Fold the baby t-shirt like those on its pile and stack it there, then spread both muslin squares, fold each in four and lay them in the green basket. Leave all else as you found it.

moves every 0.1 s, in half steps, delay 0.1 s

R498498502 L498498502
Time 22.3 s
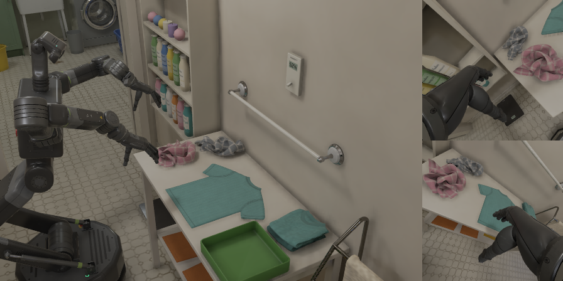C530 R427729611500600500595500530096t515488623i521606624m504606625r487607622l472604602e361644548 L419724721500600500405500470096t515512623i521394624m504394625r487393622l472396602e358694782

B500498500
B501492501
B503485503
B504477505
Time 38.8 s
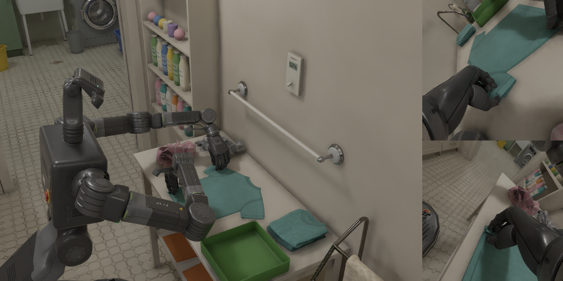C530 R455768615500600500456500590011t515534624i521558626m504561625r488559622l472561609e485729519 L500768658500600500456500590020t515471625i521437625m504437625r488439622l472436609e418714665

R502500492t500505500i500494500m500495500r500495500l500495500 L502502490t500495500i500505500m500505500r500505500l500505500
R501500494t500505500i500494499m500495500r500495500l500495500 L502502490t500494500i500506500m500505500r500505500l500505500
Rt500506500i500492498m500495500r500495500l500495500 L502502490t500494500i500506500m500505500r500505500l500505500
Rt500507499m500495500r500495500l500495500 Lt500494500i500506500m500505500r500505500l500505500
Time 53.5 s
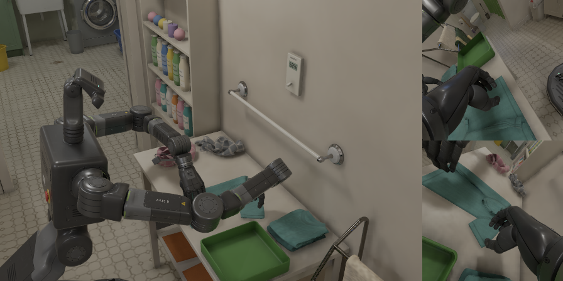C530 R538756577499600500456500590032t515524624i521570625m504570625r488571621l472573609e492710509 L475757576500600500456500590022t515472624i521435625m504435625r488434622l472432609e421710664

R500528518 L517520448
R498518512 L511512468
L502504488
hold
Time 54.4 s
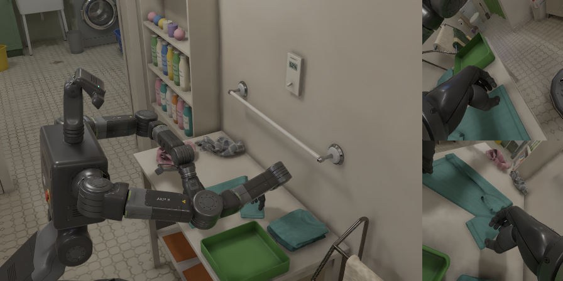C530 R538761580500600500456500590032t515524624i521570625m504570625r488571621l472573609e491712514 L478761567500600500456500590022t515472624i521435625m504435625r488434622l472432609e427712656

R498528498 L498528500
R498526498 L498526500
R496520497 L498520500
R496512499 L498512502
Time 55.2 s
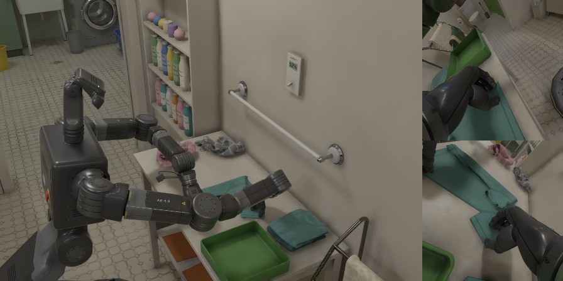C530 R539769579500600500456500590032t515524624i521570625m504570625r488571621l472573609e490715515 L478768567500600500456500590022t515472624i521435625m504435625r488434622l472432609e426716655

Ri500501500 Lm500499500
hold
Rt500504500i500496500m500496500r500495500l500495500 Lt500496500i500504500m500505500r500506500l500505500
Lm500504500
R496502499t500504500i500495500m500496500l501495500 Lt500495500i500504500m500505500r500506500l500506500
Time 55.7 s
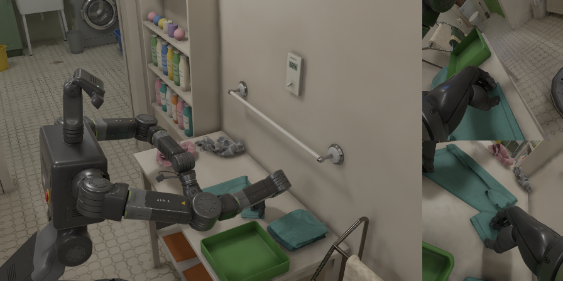C530 R539769579500600500456500590029t515525624i521568625m504568625r488568621l472570609e490715516 L478768567500600500456500590018t515470624i521437625m504437625r488437622l472435609e426716655

Rt500504500i500495500m500496500r500495500l501495500 Lt500496500i500504500m500505500r500506500l500506500
Ri500495500m500496500l500495500 Lt500496500i500504500r500506500l501506500
Rt500504500i500495500m500496500r500495500l500495500 Lt500495500i500505500m500505500r500506500l501506500
Rt500504500i500495500m500496500r500495500l500495500 Lt500495500i500505500m500505500r500506500l500506500
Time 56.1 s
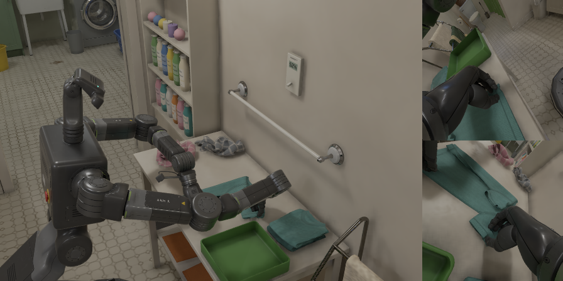C530 R539769579500600500456500590020t515528624i521562625m504564625r488562621l472564609e490715515 L478768567500600500456500590009t515467625i521442625m504443625r487445622l472442609e426716655

Rt500504500i500495500m500496500r500495500l500495500 Lt500494500i500505500m500505500r500506500l500505500
Rt500504500i500494500m500496500r500495500l500495500 Lt500494500i500505500m500505500r500506499l500506500
R498502500t500505500i500494500m500496500r500495500l500495500 Lt500493500i500506500m500505500
Rt500505500i500494499m500496500r500495500l500495500 Lt500492499i500506499m500506500
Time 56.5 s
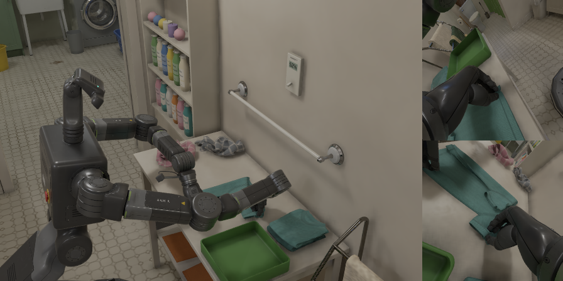C530 R539769579500600500456500590009t515533624i521556626m504558625r488555622l472557609e490715516 L478768567500600500456500590000t514462625i521447626m504449626r487452621l472450610e426716655

Rt500505500i500493499m500496500r500495500l500495500 Lt501495499i500504499m500501500
Rt500505500i500494499m500495500r500495500l500494500 Lt502483494i499509496m501505497
Rt500506500i500495499m500495500r500495500 Lt503471488i498515494m501508496
Rt500507500i499495499m500495500 Lt504464482i497519491m501510494
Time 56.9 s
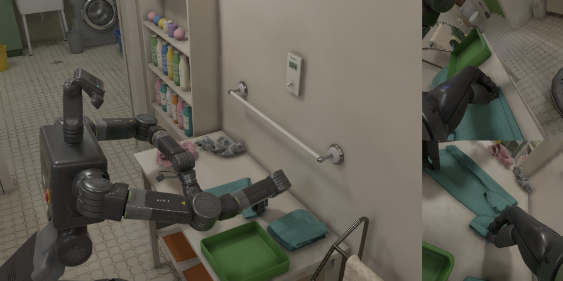C530 R539768579500600500456500590002t515536625i522551626m504554625r487550622l472551610e490715516 L478768567500600500456500590000t515461626i522448626m504450626r487453621l472451609e426716655

Rt500502499m500495500 Lm501510495
Rt500506498i499497499m500499500 Lt504465483
Rt501518494i499492497m500497498
Rt503530488i498486494m501494496 Li495518492
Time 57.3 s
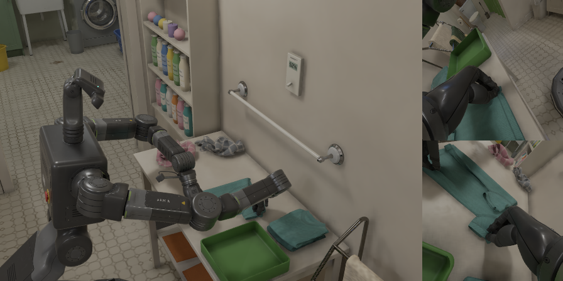C530 R539768579500600500456500590000t515536625i521550625m504550626r488547622l472549609e490715516 L478768567500600500456500590000t515456624i524449626m506451626r487453621l472451609e426716655

Rt504537483i498482492m501492496
R496502501i499481491 L494504501
R495502503 L493504505
R492502507 L492504507i497518492
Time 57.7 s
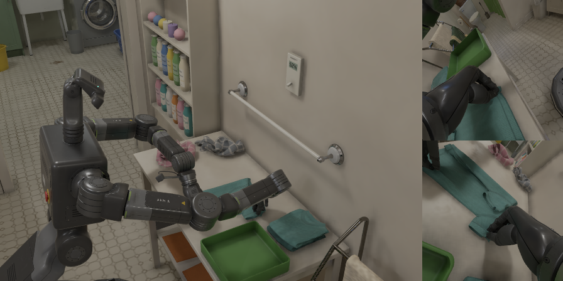C530 R539768579500600500456500590000t515540625i521551626m504550625r488547622l472549609e490715516 L478768567500600500456500590000t515455624i522449626m506450626r487453621l472451609e426716655

R492502509i497480491 L492504509
R492502509 L492504509
R492502507 L494504509
R492502507 L494504509
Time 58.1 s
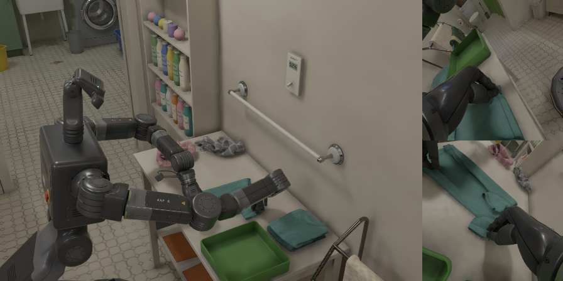C530 R538769581500600500456500590000t515541625i521552626m504550625r488547622l472549609e490716516 L477768568500600500456501590000t514455624i521449626m506450626r487453621l472451609e426716656

R494502507
R494502507
R494502507
R494502507
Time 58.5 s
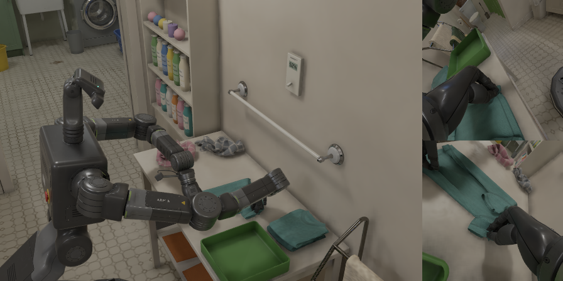C530 R538769582500600500456500590000t515541625i521552626m504550625r488547622l472549609e490716517 L477768569500600500456501590000t514455624i521449626m506450626r487453621l472451609e425716656

hold
R496502501
hold
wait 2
R495484503498500498500e503488495 L497496504498500500500
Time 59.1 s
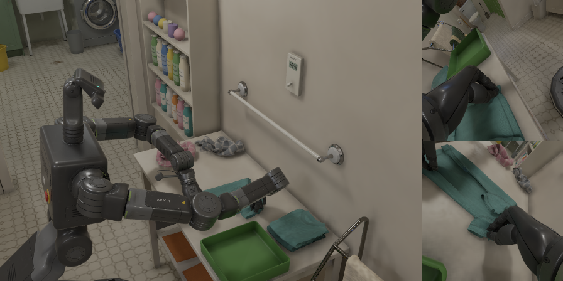C530 R537769583500600500456500590000t515541625i521552626m504550625r488547622l472549609e490716517 L477768569500600500456501590000t514455624i521449626m506450626r487453621l472451609e425716657

R493468505 L495490505496500499500
R492458509497500495500 L495486505496500499500
R489460512497500495500 L495486505495500497500
R489462516497500495500 L495486505495500497500
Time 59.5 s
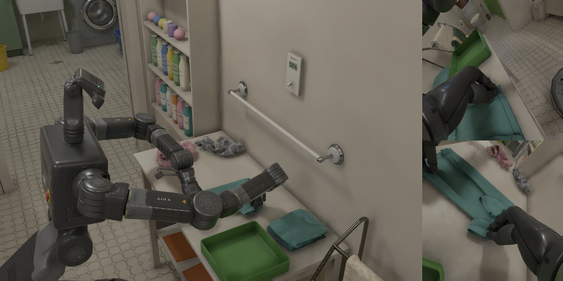C530 R536763584502600498456503590000t515541625i521552626m504550625r488547622l472549609e491712515 L477767570501600497456503590000t514455624i521449626m506450626r487453621l472451609e424716658

R488464520497500495500 L494488507495500497500
R485468525496500497500 L494488507495500497500
R482472529496500497500 L494490509495500497500
R481474531497500495500 L494490509495500497500
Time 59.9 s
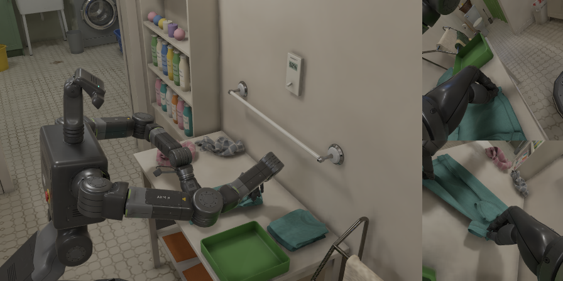C530 R535757587505600496456505590000t515541625i521552626m504550625r488547622l472549609e491710515 L476765571503600494456507590000t514455624i521449626m506450626r487453621l472451609e422716660

R481476533497500495500 L494490509495500497500
R481482533497500495500 L494490509494500499500
R481486535497500495500 L494492511494500499500
R479490534497500495500 L492494511495500497500
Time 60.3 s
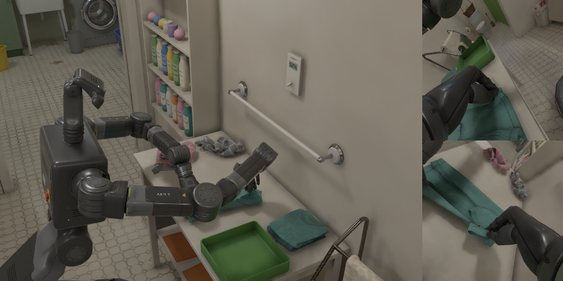C530 R531752595508599493456510589000t515541625i521552626m504550625r488547622l472549609e491708520 L476763573505599489456512589000t514455624i521449626m506450626r487453621l472451609e419717664

R479494534497500495500 L492496511495500497500
R481500533497500495500 L494498509495500497500
R481504535497500495500e496492528 L494498509495500497500
R481508531497500495500 L494500509495500497500
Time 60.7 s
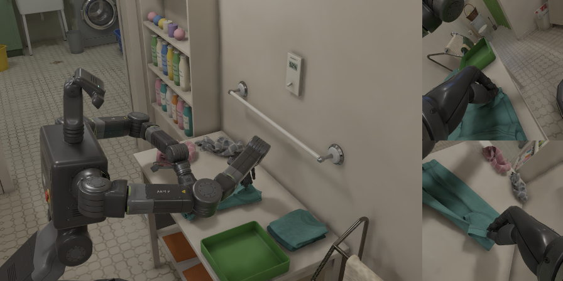C530 R528752601511599492456513589000t515541625i521552626m504550625r488547622l472549609e491707523 L475762574506599486456516589000t514455624i521449626m506450626r487453621l472451609e416718666

R482512527497500495500 L494500507495500497500
R485518525497500495500 L494502507495500497500
R487522522497500495500 L494504507495500497500
R488524518497498495500 L495506505495500497500
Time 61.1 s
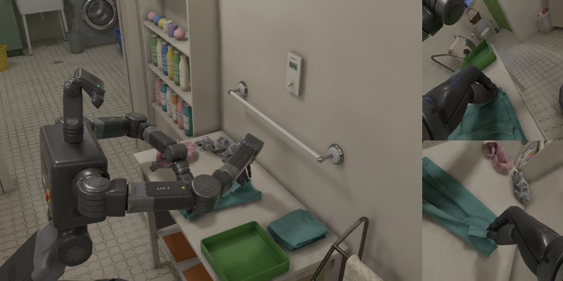C530 R525755607514598489457516589000t515542625i521552626m504550625r488547622l472549609e490707527 L474763576509598482457520588000t514455624i521449626m506450626r487453621l472451609e413720668

R489526512497500495500 L495506503495500497500
R492530509497500495500 L496508501495500497500
R495528505 L498508502
R497518504498500498500 L498504500496500499500
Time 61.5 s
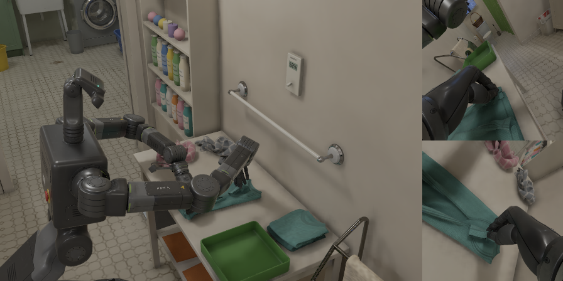C530 R523760610517598487457520588000t515542625i521552626m504550625r488547622l472549609e489709530 L473764577511597478457524587000t514455624i521449626m506450626r487453621l472451609e410722669

Rm501492495 L498500500498500500500
hold
hold
hold
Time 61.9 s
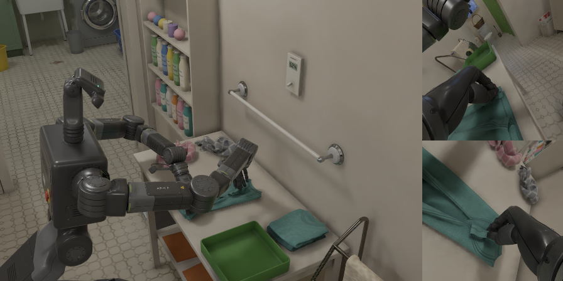C530 R523763611518597486457521588000t515542625i521552626m505550625r488547622l472549609e488711531 L473765577511597477457526587000t514455624i521449626m506450626r487453621l472451609e409723669

hold
L498498498
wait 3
R498498498505500503500 L500500498507500504500
R498498498513500507500t503522489i499487494m500498497r499505501l499505501 L500500498517500508500t503480490i499511495m499505496r500495501l499496500e529474490
R499500496515500507500t501501497i500504499m499511500r499516501l498512501 L499500496521500508500t501501498i500496500m498493499r499486501l498485501
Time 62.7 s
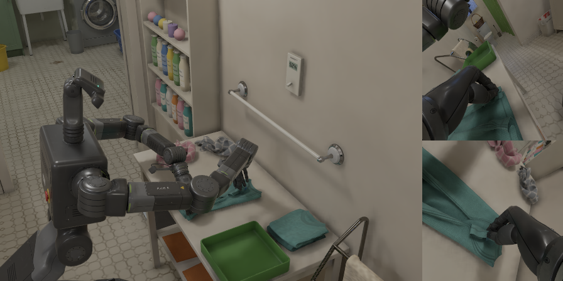C530 R523763611518598487457519588000t515542625i521552626m505550625r488547622l472549609e488711531 L473765577510597478457524587000t514455624i521449626m506450626r487453621l472451609e410723669

R499500496515500507500t500483500i499516500m499518501r500520501l500522500 L500500498521500508500t501517501i501486500m499485500r499482502l499478501
R495498503515500507500t500479501i499516500m500515500r500519500 L498500502516500510500t501521501i499483499m499488499r501488500l501485500
R494498507513500505500t500481501i499515499m500511500r501510499 L497498505515500507500m500488500r501492499
R494498511513500505500t500492500i500506499l501505499 L494498507515500507500t500507500i499494500m500494500r501495499l501498499
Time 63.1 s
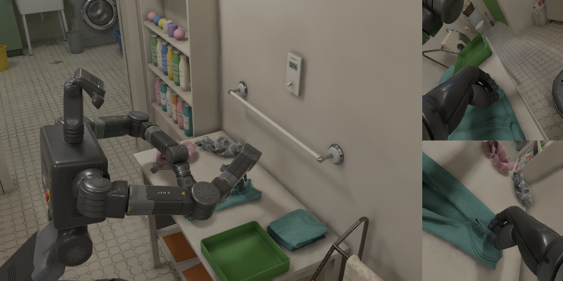C530 R522763611512599499456506590027t515526624i521567626m504567625r487569623l471571610e489715527 L473766577503600493456507590020t515471624i521435625m504436625r487436622l472431610e417716665

R494500509513500507500t500498500 L494498507515500507500
R494500509513500507500r500501500 L495500505515500507500r500498500
R492498511513500505500t500501500 L495500505513500505500
R489498516 L494498511509500504500
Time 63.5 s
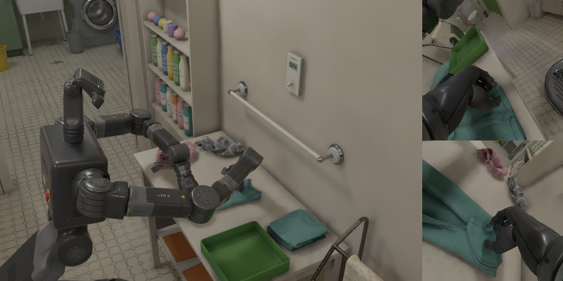C530 R522764613508599507456497590035t515522624i521571625m504571625r488571622l472574609e488717526 L472766579498600502456497590028t515475624i521431625m504432625r488431622l472430609e420714664

R487498522 L490498516
R485496525 L488498518
R487496524500500500500 L488498518
R487496524 L488498518
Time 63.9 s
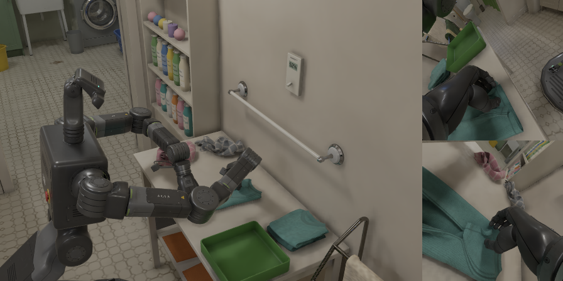C530 R519764618507599510456493590034t515522624i521571625m504571625r488572622l472574609e487718528 L471766582496600507456492590028t515475624i521431626m504432625r488431622l472430609e419712665

R487494522e497490522 L490494518
R489476516 L491476514
R488454510 L494454511
R489442506 L494442509e498464512
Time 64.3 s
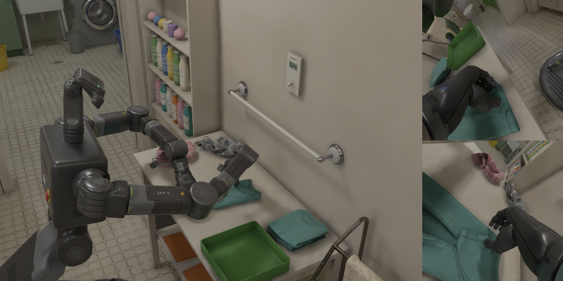C530 R517762622507599510456493590034t515522624i521571625m504571625r488572622l472574609e487716531 L469764586496600506456493590028t515475624i521431626m504432625r488431622l472430609e416711668

R491444504 L494444509
R493462503 L495464505
hold
L498498500
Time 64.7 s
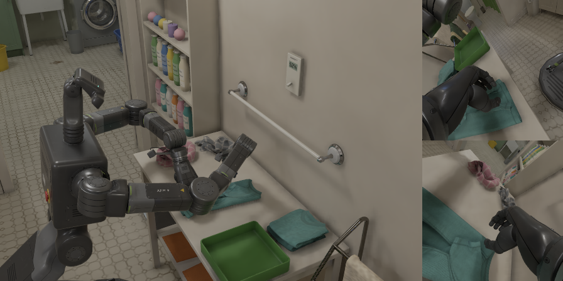C530 R516752623507599511456493590034t515522624i521571625m504571625r488572622l472574609e488712531 L468754588497600506456493590028t515475624i521431626m504432625r488431622l472430609e416705670

hold
hold
R501482474498496502500 L498492502498486498500l500499500
R507468446495492503500 L499488506496472497500t500501500m500499500r500499500
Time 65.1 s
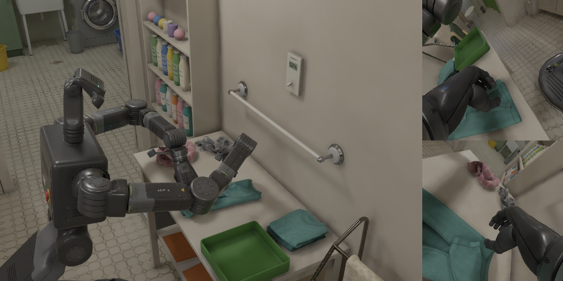C530 R516752623506599511456493590034t515522624i521571625m504571625r488572622l472574609e488712531 L468754588496600506456493590028t515475624i521431626m504432625r488431622l472430609e416705670

R511460435495490503500 L498486508496464497500
R511464435495490503500 L497488505498464498500i500499500l500499500
R511466439493492503500e511478468 L497490505498464498500
R511468439493492503500e508476469 L499492506498464498500
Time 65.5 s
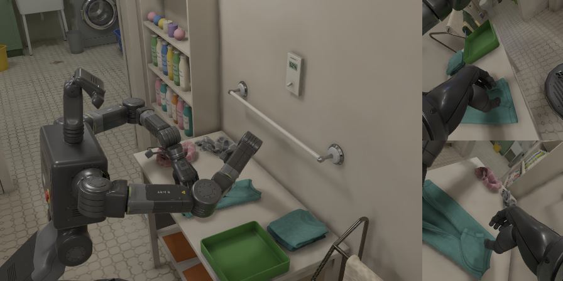C530 R518744610504600507450495587034t515522624i521571625m504571625r488572622l472574609e491708522 L468752589497600503435496576030t515476624i521431626m504431625r488430622l472429609e413704673

R511470439493490503500 L499492504498464498500
R509472438493490503500 L497492504499464496500t500501500i500499500m500499500r500499500l500499500
R508478440493492503500 L497496504498464498500
R508480440493492503500t500499500m500501500 L498496502496464497500
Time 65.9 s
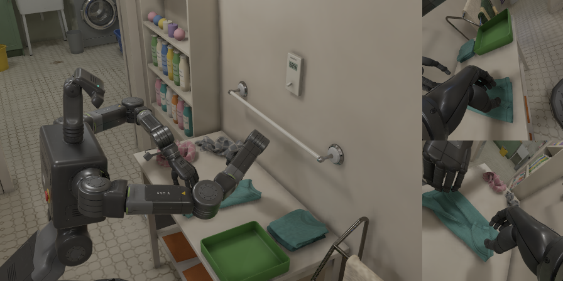C530 R520740599502600503446498584034t515522624i521571625m504571625r488572622l472574609e492706517 L468751590498600502419498559030t515476624i521430626m504430625r488430622l472428609e412704673

R508484442493490503500 L498496500498464498500
R506488442494492501500i500501500r500501500l500501500 L498498500498464498500
R506490444494492499500 L498498500500464500500e517500487
R506492444495492497500t500499500m500501500r500501500 L498500500500464500500
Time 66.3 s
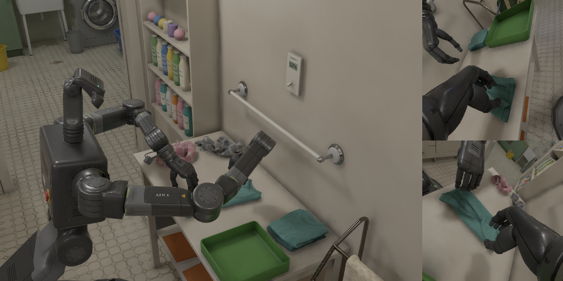C530 R522737587501600499441501580035t515522624i521572625m504572625r488572622l472574609e493704511 L468750590500600500407500536032t515476624i521430626m504430625r488429622l472427609e413706672

R505492446497492495500 L498500500502464500500
R503494446497494495500i500501500m500501500r500501500l500501500e500492461 L498502500500464500500
R503494446495494497500 L498502498500464500500
R503492447495492497500t500499500m500501500r500501500l500501500 L498502498502464500500
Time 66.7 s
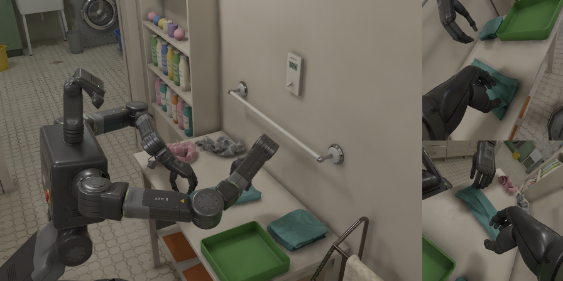C530 R524736575504600497436505577037t515521624i521573625m504573625r487573622l472575609e493703503 L468751590500600499401500510032t515476624i521430626m504430625r488429622l472427609e417707668

R503494447495492497500 L498504498502464500500
R503494447495492497500t500499500i500501500m500501500r500501500l500501500 L498504500500464500500
R500496449495492495500t500499500 L498506498500464500500
R500496451495494495500 L498506498500464498500e525506468
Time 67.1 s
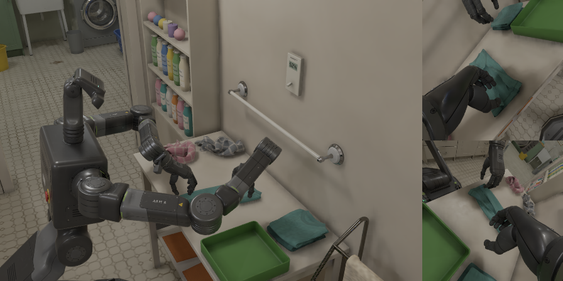C530 R525735564506600493432509573039t515520624i521573625m504574625r487574622l472576609e492702497 L468752590499600500401499484032t515476624i521430626m504430625r488429622l472427609e422709663

R500496451495494497500 L499508496502464500500
R502496453496494497500 L500506498502466500500e525496468
R500496471498496498500 L498504498500478500500
R498498489498498500500 L498500502
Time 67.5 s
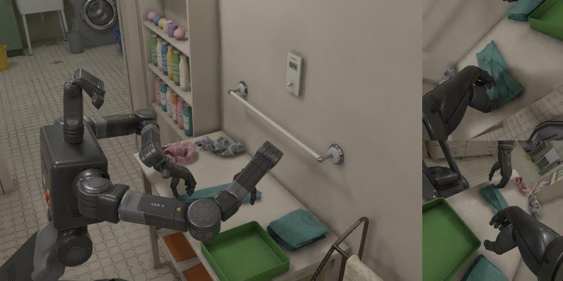C530 R526734552510599491429513569040t515520624i521574625m504574625r487575622l472576609e490702489 L469754589499600500409500457032t515476624i521430626m504430625r488429622l472427609e428710655

R496498501
hold
hold
hold
